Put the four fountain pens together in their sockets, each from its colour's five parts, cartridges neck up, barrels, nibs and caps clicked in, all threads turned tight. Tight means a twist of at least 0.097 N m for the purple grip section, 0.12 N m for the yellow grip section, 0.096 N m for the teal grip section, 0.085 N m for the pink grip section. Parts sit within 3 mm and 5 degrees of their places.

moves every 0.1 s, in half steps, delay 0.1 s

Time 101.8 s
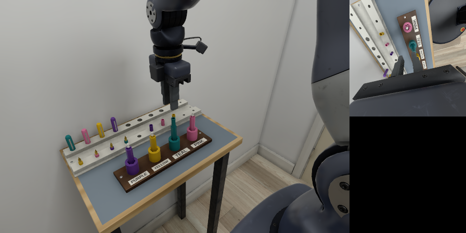C534 R492578378500600501568501427024e528465324

R475576566500394500500
R480572557500394500500
R485562546502396501500
R491548531502394501500
R494532520502400501500
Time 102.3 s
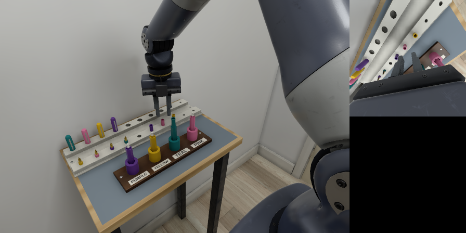C534 R486598395500600500598500518024e518481343

R498514508502440501500
R499502502500478500500
R501498498
hold
hold
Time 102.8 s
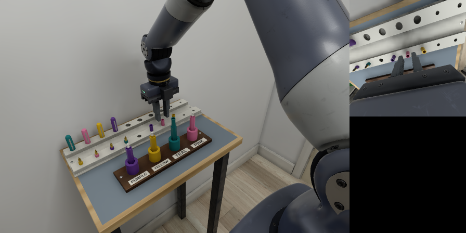C534 R485602398500600500578500562024e516485346

hold
hold
R503498499
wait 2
R501498498
hold
R501504498
R503518499
R503524499
R501522498
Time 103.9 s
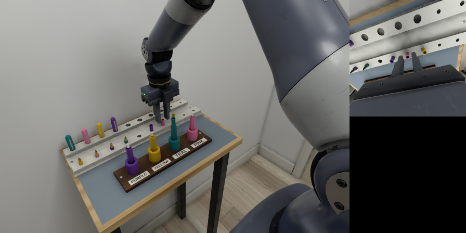C534 R485605398500600500579500562024e516486347

R500514500
R500508500
hold
hold
R503498499502500501477
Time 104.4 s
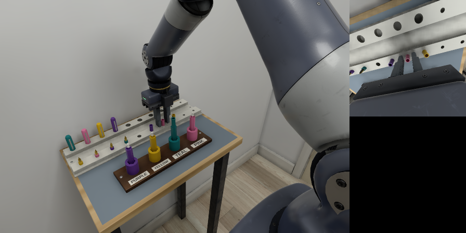C534 R485608398500600500579500562024e515488348

hold
hold
hold
hold
hold
R501486498500458500500
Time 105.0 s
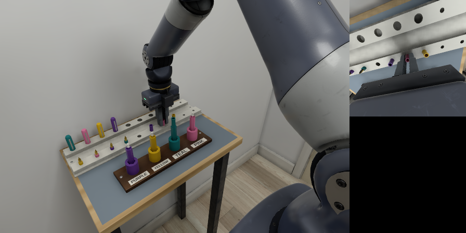C534 R485608398500600501579500562011e515488348

R503472499500416500500
R506456496500400500500
R513444493500400500500
R527438482498400499500
R539438473498400499500
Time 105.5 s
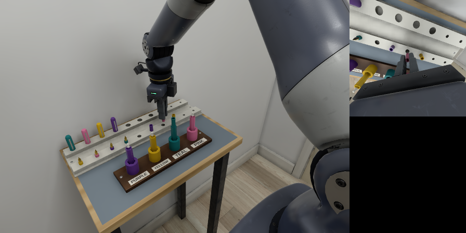C534 R486599397500600501521499598011e518482344

R548442468500398500500
R554450465500398500500
R557458464500400500500
R554466465500400500500
R549476466500398500500
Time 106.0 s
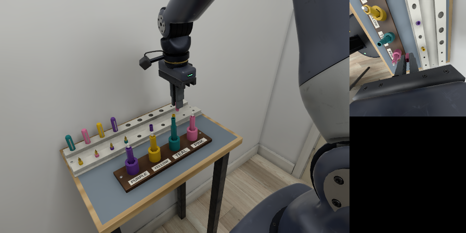C534 R499585389500600500432499574011e528470333

R539486473500400500500
R528496481500400500500
R520502488500406500500
R510502494500442500500
hold
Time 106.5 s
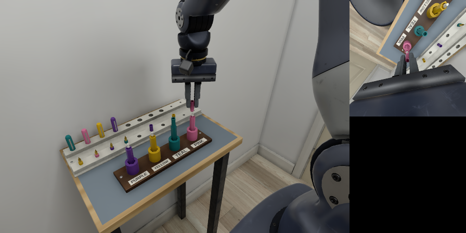C534 R509582382500600500401500488011e534465327

hold
R500500500500500500500
hold
R500502500
R500506500
R502510501500498500500
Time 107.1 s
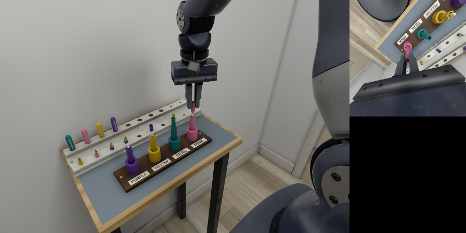C534 R509582382500600500402500480011e534465327

R502514501
R501516498
R502516496
R501514498
R501512498500508500500
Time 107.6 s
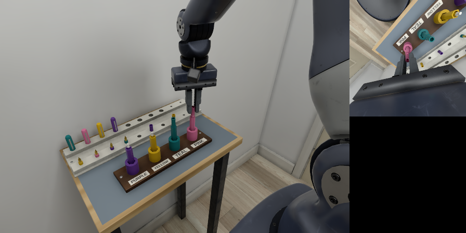C534 R509587382500600500402500479011e533467329

R501506498500546500500
R503502499500588500500
R503502499500606500500
R503502499501610498500
R503502499499610497500
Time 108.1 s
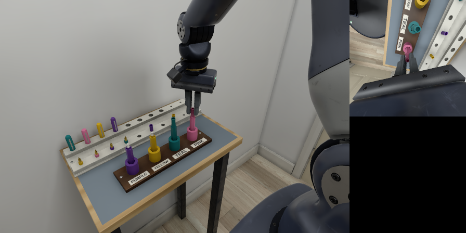C534 R509588382499600501410499543011e533467330

R503502499500610500500
R503502499500610500500
R503502499500610500500
R503502499498610499500
R503502499498608499500
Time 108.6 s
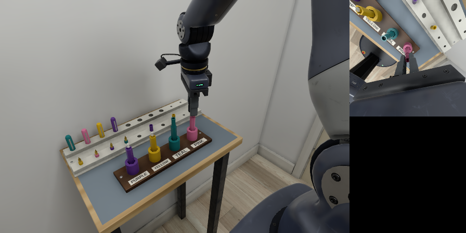C534 R509588382499600501492499600011e533467330

R501502498500608500500
R501502498500610500500
R501502498500610500500
R501502498498610499500
R501502498500610500500
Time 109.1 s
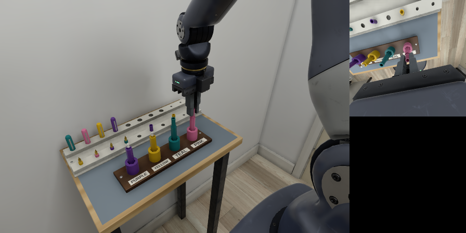C534 R509588382500600501582499557011e533467330

R501502498500608500500
R501502498499610502500
R501502498499610502500
R501502498500608500500
R501502498500608500500
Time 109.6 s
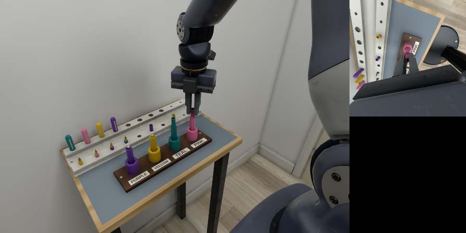C534 R509588382500600501591501459011e533467330

R501502498500610500500
R501502498500610500500
R501502498499612502500
R501502498499610502500
R503502499500610500500
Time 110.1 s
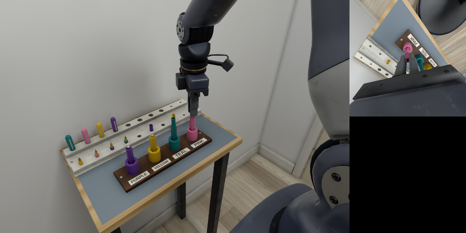C534 R509588382500600501511501401011e533467330

R502502501500610500500
R502502501500610500500
R502502501500602500500
R500502500500564500500
hold
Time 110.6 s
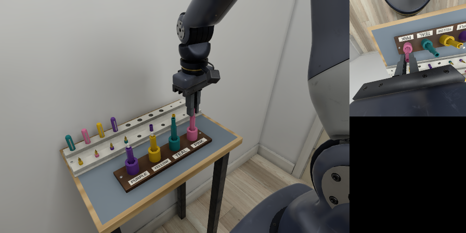C534 R509588382500600500424500435011e533467330

hold
hold
R503500499500500500510
R503498499500492500500
R501498498500454500500
R500498500500412500500
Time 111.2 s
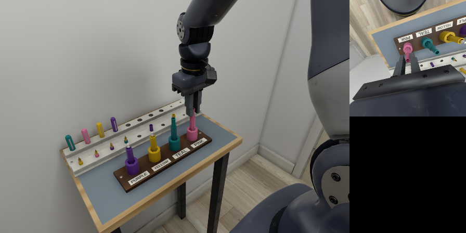C534 R509588382500600500422500437021e533467330

R500498500500394500500
R501500498500392500500
R501500498502390501500
R503498499502392501500
R502498501500392500500
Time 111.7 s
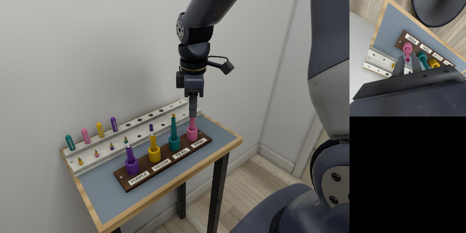C534 R509588382500600501506501400021e533467330

R500500500500392500500
R500500500500390500500
R501498498500390500500
R501498498500390500500
R503500499500392500500
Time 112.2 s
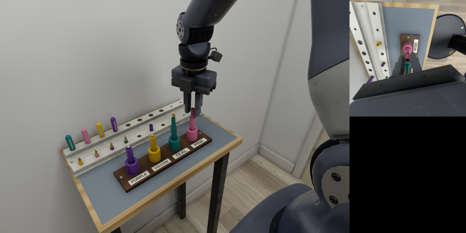C534 R509588382500600501589501455021e533467330

R503500499500390500500
R500500500500390500500
R500498500500392500500
R501498498500392500500
R503500499500390500500
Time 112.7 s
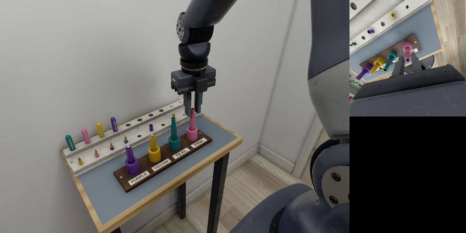C534 R509588382500600500584500554021e533467330

R503500499500390500500
R500500500502390501500
R500498500502390501500
R501498498500392500500
R501500498501390498500
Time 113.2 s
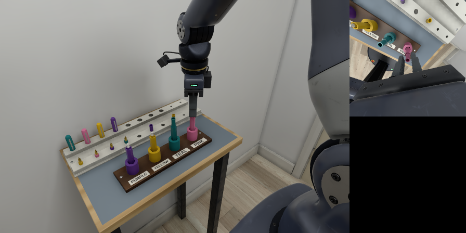C534 R509588382499600501496499600021e533467330

R500500500500390500500
R502500501500390500500
R503498499500392500500
R501498498500390500500
R501500498500392500500
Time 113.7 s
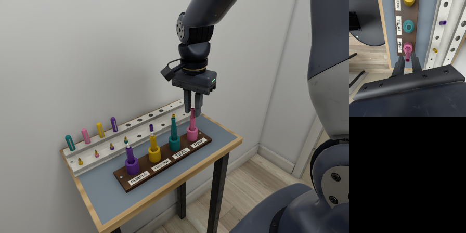C534 R509588382500600500412500547021e533467330

R501500498500398500500
R501500498500436500500
hold
R502498501
R502498501502500501479
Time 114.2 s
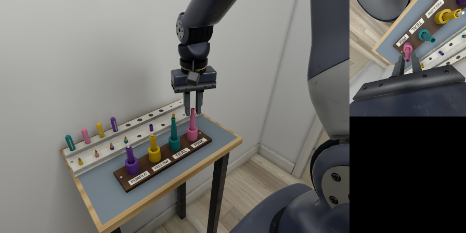C534 R509588382500600500402500479021e532467330

hold
hold
hold
R501500498500508500500
R501500498500546500500
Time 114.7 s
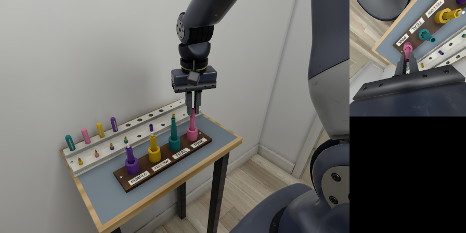C534 R509588382500600501402500479011e533467330

R501500498500588500500
R501500498499606502500
R501500498499608502500
R501500498500608500500
R500500500498610499500
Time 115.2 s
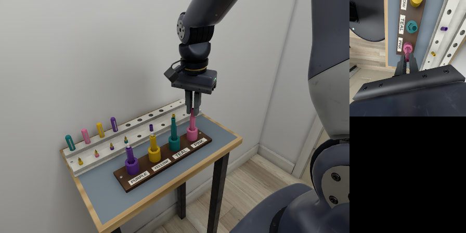C534 R509588382500600501415499552011e533467330

R500500500500610500500
R502500501500610500500
R503500499500608500500
R503500499500610500500
R501500498500608500500
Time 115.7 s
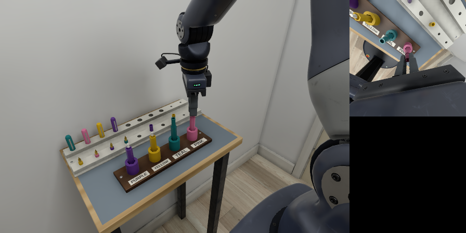C534 R509588382500600500502500600011e533467330

R501500498500610500500
R503500499500608500500
R503500499500608500500
R503500499500608500500
R503500499500610500500
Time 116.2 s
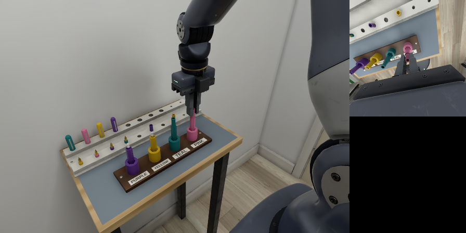C534 R509588382500600501587500549011e533467330

R503500499500610500500
R501500498500608500500
R501500498498610499500
R503500499498610499500
R503500499500608500500
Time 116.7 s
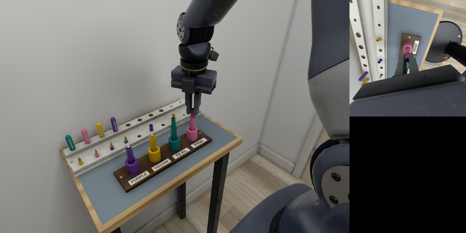C534 R509588382500600501586501449011e533467330

R503500499500610500500
R501500498500608500500
R501500498498610499500
R501500498498610499500
R501500498500610500500
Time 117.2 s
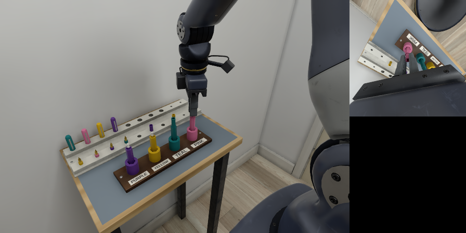C534 R509588382500600501500501400011e533467330

R503500499500610500500
R503500499498602499500
R501500498498562499500
R501500498500522500500
hold
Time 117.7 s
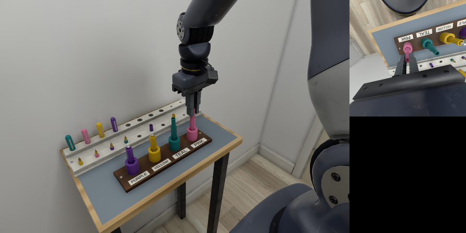C534 R509588382500600501422500437011e533467330

hold
R501500498500498500510
hold
hold
R502498501
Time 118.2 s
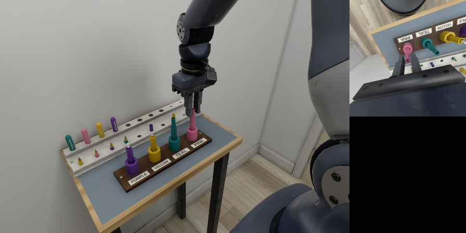C534 R509588382500600501421500438021e533467330

R502498501500494500500
R500498500500454500500
R500500500500412500500
R501500498500394500500
R503498499500392500500
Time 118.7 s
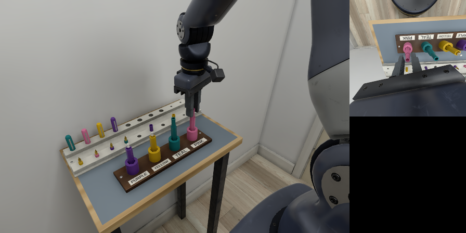C534 R509588382500600501447500415021e533467330

R503498499500390500500
R500500500500390500500
R500500500500390500500
R500498500500390500500
R501498498500392500500
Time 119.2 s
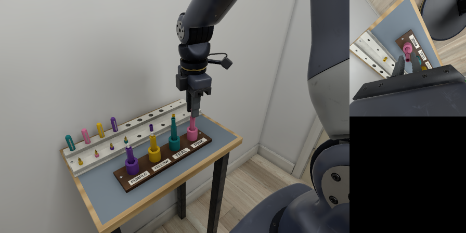C534 R509588382500600500546500411021e533467330

R501500498500390500500
R503500499500392500500
R503500499500392500500
R500498500500392500500
R500498500500390500500
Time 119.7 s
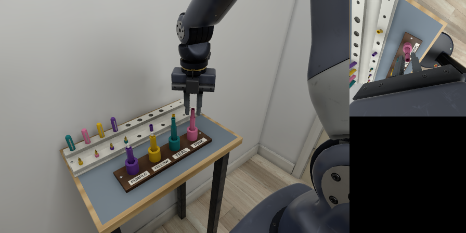C534 R509588382500600500600500495021e533467330

R501500498500390500500
R501500498500392500500
R500498500500392500500
R502498501500392500500
R503500499500392500500
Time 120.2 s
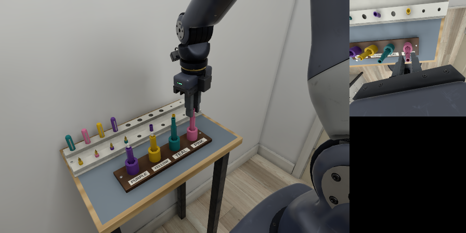C534 R509588382500600500555500583021e532467330

R501500498500392500500
R501500498500390500500
R500498500500390500500
R502498501500390500500
R503500499500390500500
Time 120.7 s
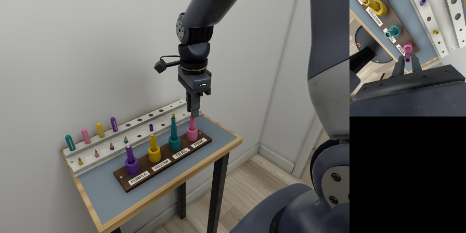C534 R509588382500600500456500590021e532467330

R501500498500390500500
R501500498500392500500
R500498500500392500500
R501498498500398500500
R501500498500436500500
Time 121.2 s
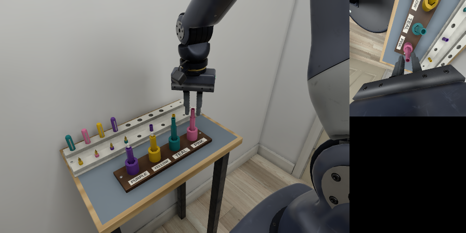C534 R509588382500600500400500508021e532467330

R503500499499478502500
hold
R500498500502500501479
hold
hold
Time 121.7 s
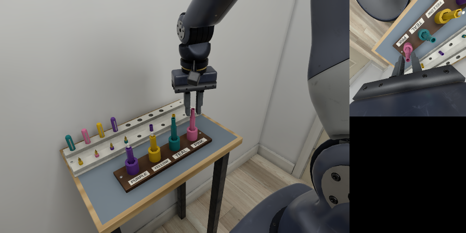C534 R509588382500600501402500479017e533467330

hold
R503500499500508500500
R503500499500546500500
R503500499500588500500
R503500499498606499500
